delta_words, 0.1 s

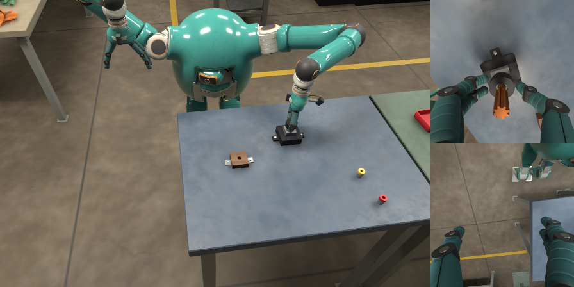R -310 659 958, 0 100 0, 100 0 5, 126, tips 0 -75 146, 12 74 147, -12 74 147. L 280 828 833, -2 100 1, -23 0 -97, 47, tips 0 32 145, 12 -32 147, -12 -32 147. Base. Camera 912, 0 75 66, 100 0 0

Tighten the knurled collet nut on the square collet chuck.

R right 0 L tipaway 0 close 2t500498500i500502500m500502500
